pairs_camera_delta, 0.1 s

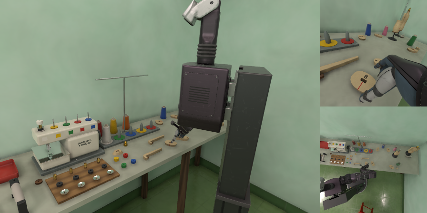R 90 204 1273, -47 78 41, 30 -30 91, 51, tips 12 -4 105, 12 83 106, 5 37 62, -8 34 55, -18 33 50. Base. Camera 625, 5 -95 -30

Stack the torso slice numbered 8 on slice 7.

position x=-3 y=+5 z=+3 grip=-1 thumb thumb_x=+0 thumb_y=+2 thumb_z=+0 index index_x=+0 index_y=-1 index_z=+0 middle middle_x=+0 middle_y=+0 middle_z=-1 ring ring_x=+0 ring_y=+0 ring_z=-1 little little_x=+0 little_y=+0 little_z=+0
